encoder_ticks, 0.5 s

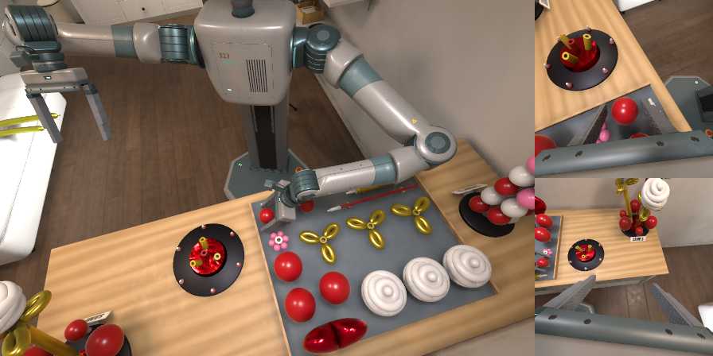R joints 125 78 -88 133 -81 91 -134, 474 -377 396, 49 9 -87, 17 -98 0, 128. L joints 73 50 -92 123 76 -53 -8, 503 106 52, 8 -49 -87, -99 -16 0, 77. Torso joints 682. Base. Camera 832 218 882, -51 -13 -85, -16 99 -6
3468,2941,1049,3557,1122,3080,522,128,2877,2615,999,3444,2914,1441,1958,77,682,0,0,2048

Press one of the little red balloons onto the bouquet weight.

3468,2941,1049,3557,1122,3080,522,128,2877,2615,999,3444,2914,1440,1958,48,682,0,0,2048
